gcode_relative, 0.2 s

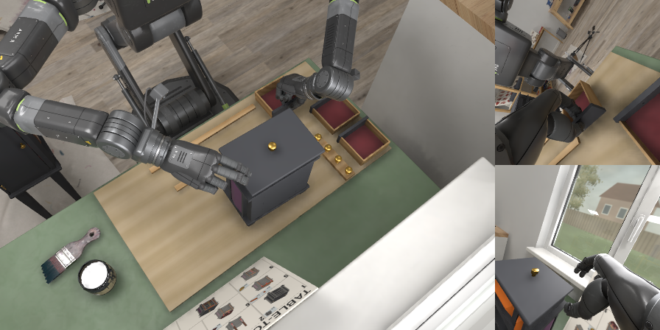R 619 -189 1088, 35 50 -79, 79 29 53, 60, tips 15 9 125, 24 84 125, 7 84 126, -10 40 66, -22 39 59. L 450 125 841, -1 -25 -97, 100 -7 1, 2, tips 15 -39 124, 22 -56 125, 8 -56 126, -9 -40 58, -20 -38 54. Base. Camera 926 -383 1887, -34 26 -90, 59 80 1

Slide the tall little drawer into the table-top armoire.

T1 G91 G1 X0.0 Y0.0 Z0.0 A0.0 B0.0 C0.0 S60.3
T2 G91 G1 X0.0 Y0.2 Z9.2 A0.0 B0.0 C0.0 S0.0
